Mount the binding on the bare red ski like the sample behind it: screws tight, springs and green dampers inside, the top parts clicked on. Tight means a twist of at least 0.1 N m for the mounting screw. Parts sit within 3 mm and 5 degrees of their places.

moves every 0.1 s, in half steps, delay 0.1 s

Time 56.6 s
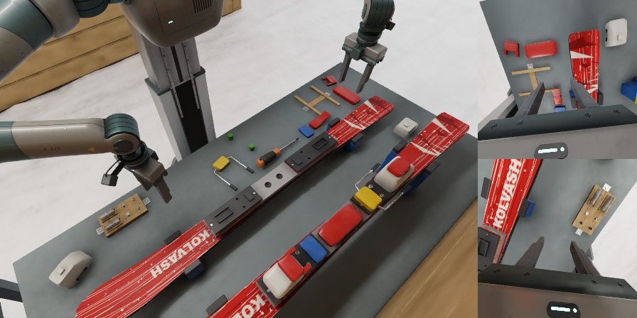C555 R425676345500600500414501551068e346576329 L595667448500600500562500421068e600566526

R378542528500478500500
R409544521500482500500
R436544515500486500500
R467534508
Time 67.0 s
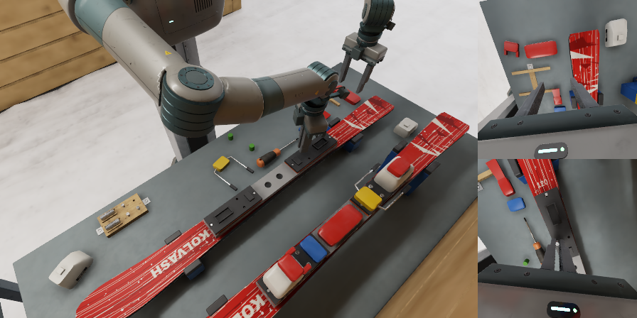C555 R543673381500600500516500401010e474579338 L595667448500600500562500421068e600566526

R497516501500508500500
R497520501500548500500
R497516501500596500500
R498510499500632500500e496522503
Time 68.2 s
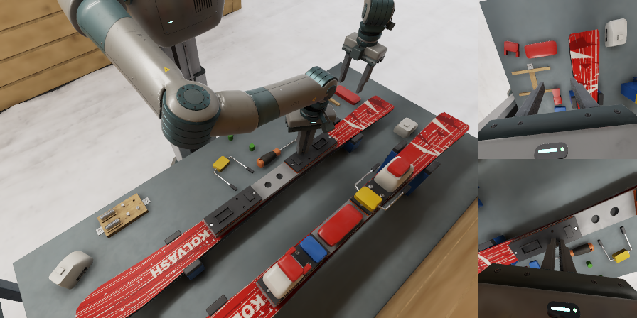C555 R543676381500600500401500510010e471590339 L595667448500600500562500421068e600566526

R497502501500652500500
R497502501500652500500e492534507
R497502501501654498500
R497502501501654498500
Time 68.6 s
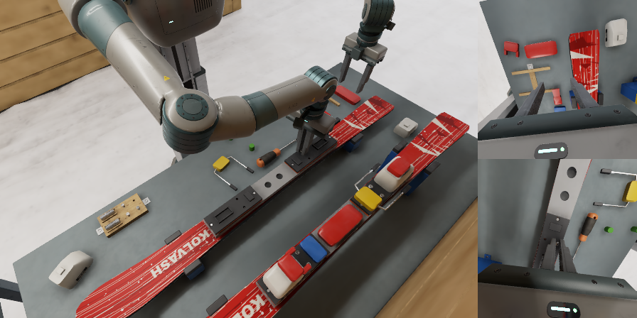C555 R543676381500600499435500576010e470594339 L595667448500600500562500421068e600566526

R497502501501654498500e490538511
R497502501500652500500
R497502501500652500500
R497502501500652500500
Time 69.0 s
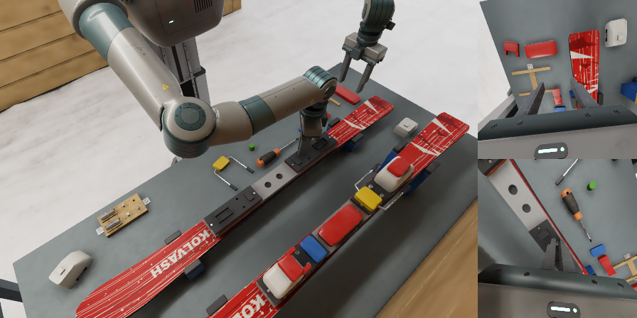C555 R543676381500600500517500599010e468600340 L595667448500600500562500421068e601566526

R498502499501652498500e492544516
R498502499501654498500
R498502499501654498500
R498502499500654500500e492546525
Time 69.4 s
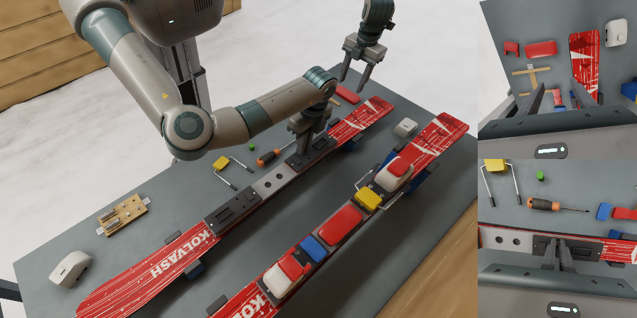C555 R543677381500600500591500541010e466609344 L595667448500600500562500421068e600566526

R498502499500644500500
R498502499500604500500
R498502499499558497500
hold
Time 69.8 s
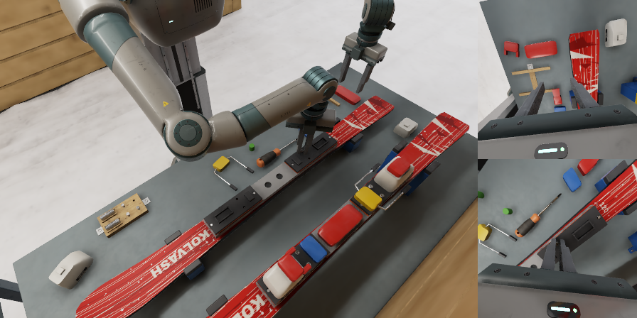C555 R543677381500600500596500473010e465614347 L595667448500600500562500421068e601566526

hold
hold
R498502499500500500500
hold
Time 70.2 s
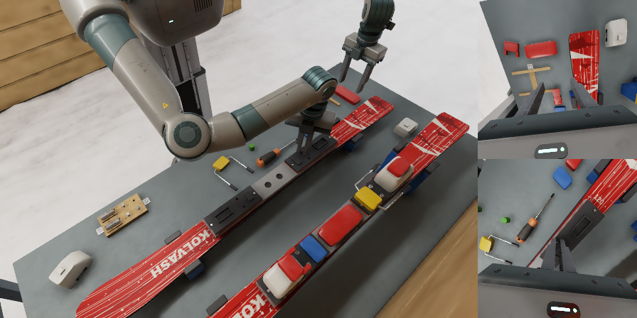C555 R543677381500600500593500464010e465615347 L595667448500600500562500421068e601566526

hold
hold
R498502499500498500512
hold
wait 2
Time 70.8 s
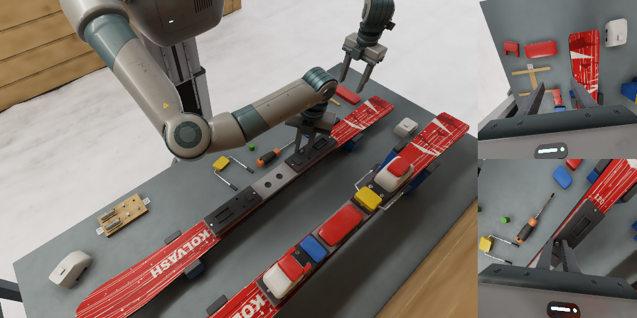C555 R543677381500600500593500464022e465616347 L595668448500600500562500421068e601566526

R496488500
R496474500
R476466495500490500500
R439470483500474500500
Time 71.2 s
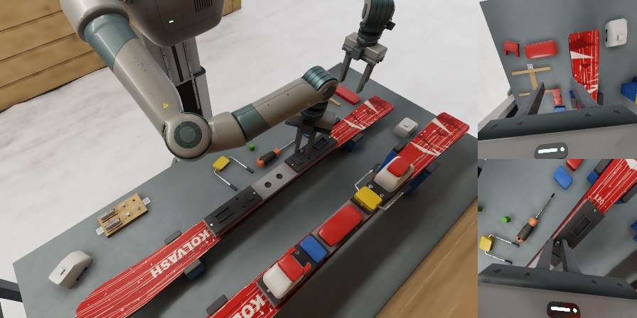C555 R543676381500600500593500464022e465615347 L595667448500600500562500421068e601566526

R396480470500456500500e421488434
R361490461500442500500e391488418
R342496454500434500500e370484415
R333500454502428501500
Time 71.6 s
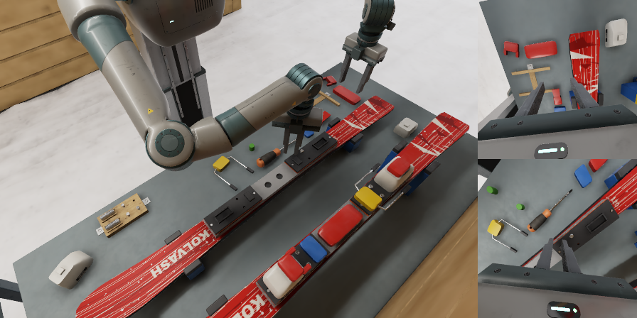C555 R530672377500600499599499484022e454613338 L595668448500600500562500421068e601566526

R331502453501426503500
R331504453501426503500
R331506453501426503500
R331506453501428503500e336458453
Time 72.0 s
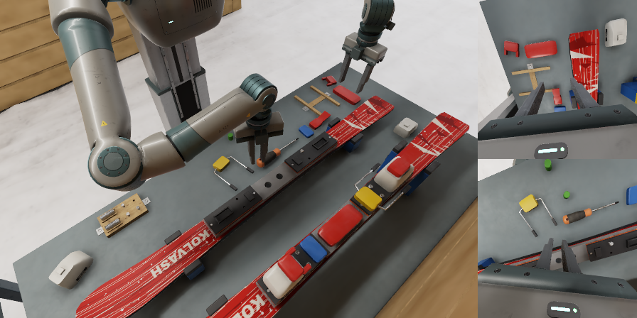C555 R500672368501600499596499529022e423609323 L595667448500600500562500421068e600566526

R331508453501428503500
R331508453499428502500
R331510453499428502500
R333512454500428500500
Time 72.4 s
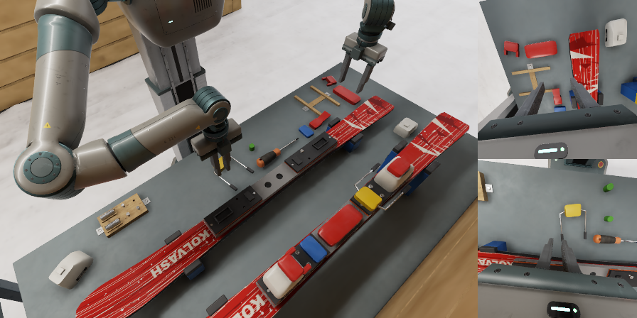C555 R472674360500600499575500566022e394601319 L595667448500600500562500421068e600566526

R334514452502426501500
R334516452501426503500
R334518452499426502500e329424542
R335522455499428502500e337420552
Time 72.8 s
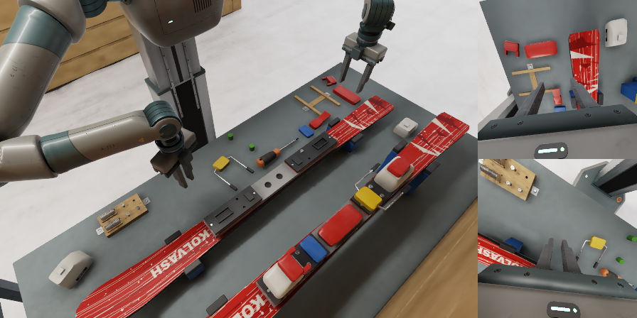C555 R445677352500600500542500591022e363591323 L595667448500600500562500421068e600566526

R341526456500430500500
R353530459500434500500
R377534465500442500500
R405538475499454502500
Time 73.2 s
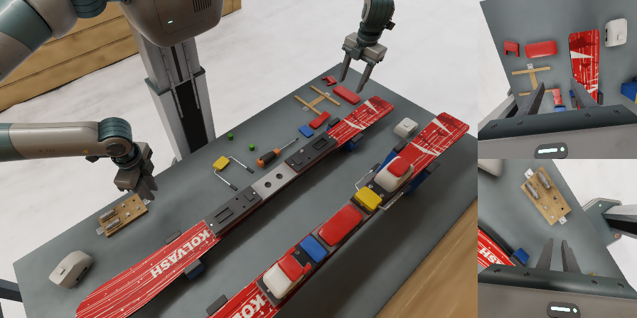C555 R422680345500600500509500600022e344581331 L595667448500600500562500421068e600566526

R439536483499468502500
R469526491
R488516496
R496508500
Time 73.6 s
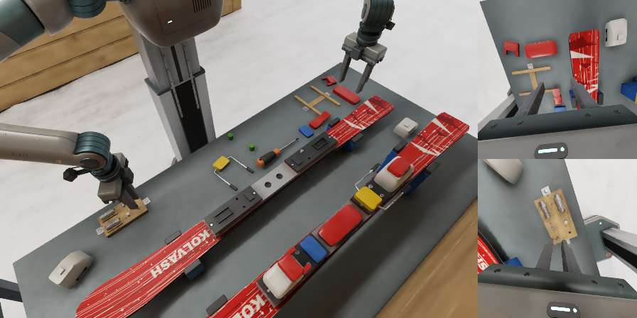C555 R410686342500600500487500599022e336577337 L595667448500600500562500421068e601566526

R498504504
R498502504
hold
hold
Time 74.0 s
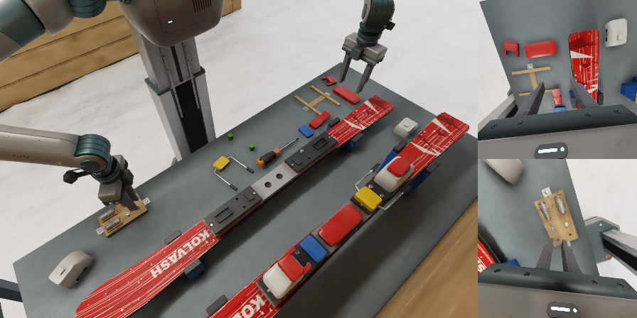C555 R409688342500600500486500599022e336578337 L595667448500600500562500421068e601566526

hold
hold
hold
R501500503
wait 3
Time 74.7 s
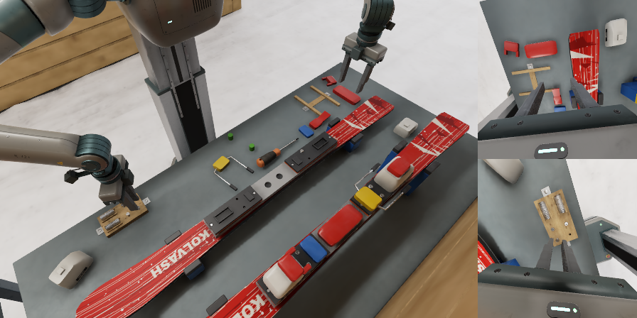C555 R410688342500600500486500599022e336578337 L595667448500600500562500421068e601566526

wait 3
R499522502
R500542500
R499544502
R499528502
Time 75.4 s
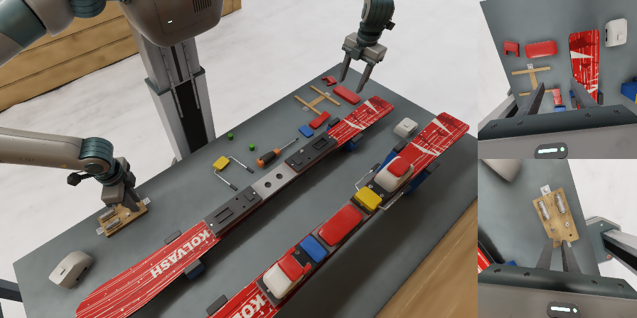C555 R410693342500600500486500599022e338580336 L595667448500600500562500421068e601566526

R500512500
hold
hold
hold
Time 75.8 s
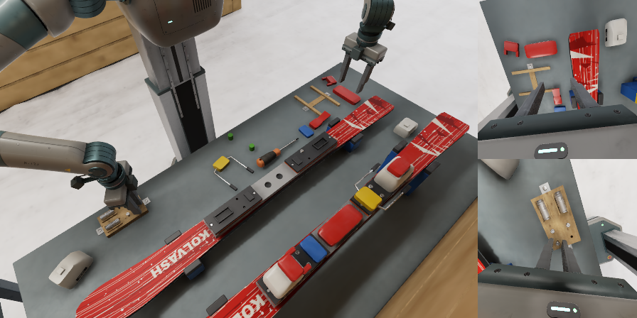C555 R410695342500600500486500599022e339581335 L595667448500600500562500421068e601566526

R498500504
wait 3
R499498502501500498479
hold
hold
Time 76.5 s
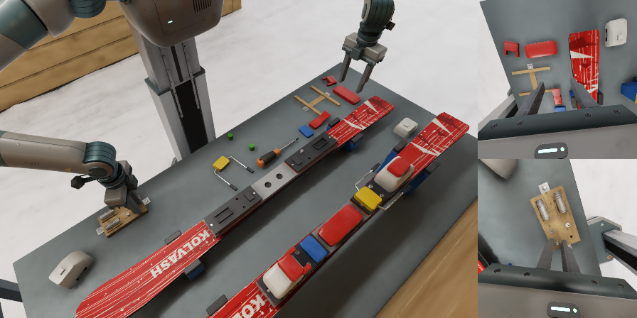C555 R410695342500600500486500599010e339581335 L595667448500600500562500421068e601566526

hold
R499496502
R499480502
R505460503498494499500
R531444509498474499500
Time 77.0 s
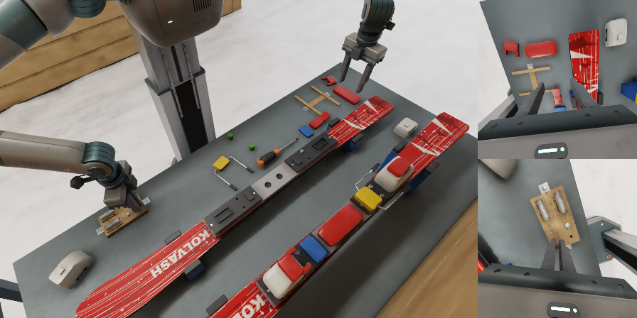C555 R410694342500600500486500599010e338581336 L595667448500600500562500421068e601566526

R567436518499448502500
R609438528499422502500e587524443
R639444534499406502500e627534425
R657452539500398500500
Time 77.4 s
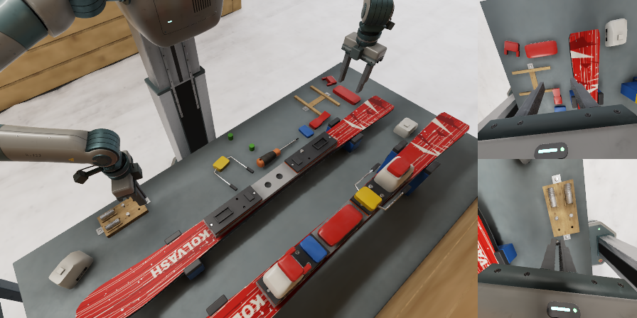C555 R419685344500600500463500593010e343581332 L595667448500600500562500421068e601566526

R665456541500396500500
R666462543500394500500
R665464545500394500500
R666468543499394497500e700500457
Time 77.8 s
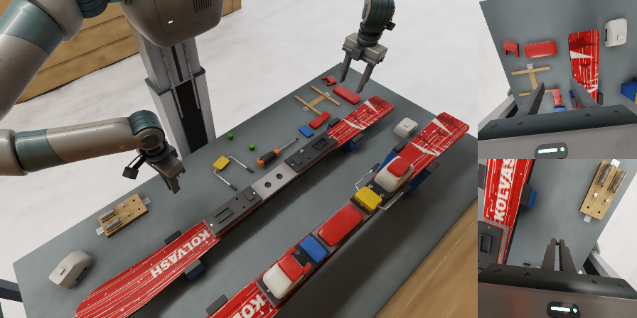C555 R446678350500600500418500557010e370587319 L595667448500600500562500421068e601566526

R668470544499394497500e702490472
R669472542499394497500
R669474542499394497500
R669476542501394498500
